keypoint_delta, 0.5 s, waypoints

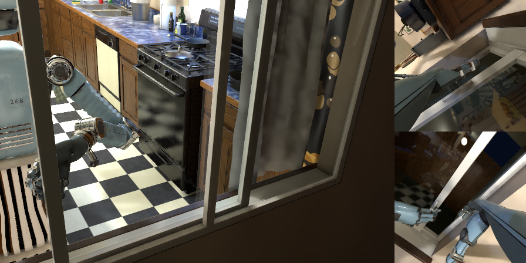R -478 403 804, 0 100 0, 53 0 -85, 108, tips 16 23 126, 25 155 127, 7 155 127, -11 156 122, -28 156 103. L -286 549 781, 66 9 -75, 75 -2 66, 28, tips 104 -97 70, 25 -141 127, 7 -142 127, -11 -142 122, -31 -161 98. Camera 1680, 3 44 90, 100 -6 0

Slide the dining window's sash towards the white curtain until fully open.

R499500499501500500501500500 L557501532499501503519500515t500500500i500506501m499507501r500507501l500500500
